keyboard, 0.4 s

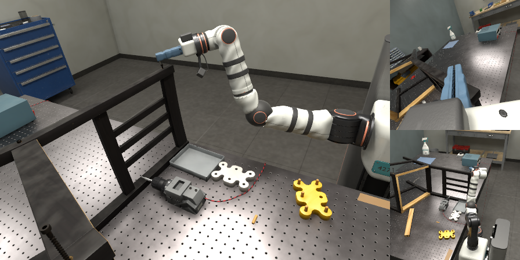R -137 260 806, -97 16 -17, -15 12 98, 3. Camera 627, -5 56 82, 100 10 0

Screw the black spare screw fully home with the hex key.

> d1 r1 w2 k4 q16 j5 x3
